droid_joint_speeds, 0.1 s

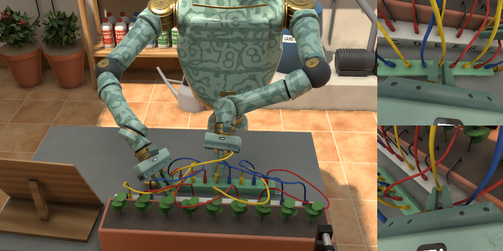R joints 70 35 -78 69 104 -44 -17, 646 -154 73, 44 54 -71, 77 -64 -2, 11. L joints 84 10 -111 93 50 -79 121, 543 -20 66, 70 -12 -70, -17 -99 0, 11. Torso joints 367. Base. Camera 1610 26 993, -81 -10 -57, -10 99 -3

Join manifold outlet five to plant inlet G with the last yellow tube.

[-0.02, 0.00, 0.01, -0.01, 0.00, 0.02, -0.03, 1.00, 0.13, -0.04, -0.16, 0.00, 0.03, 0.09, 0.10, 1.00, -0.024, 0.000, 0.000, 0.00]
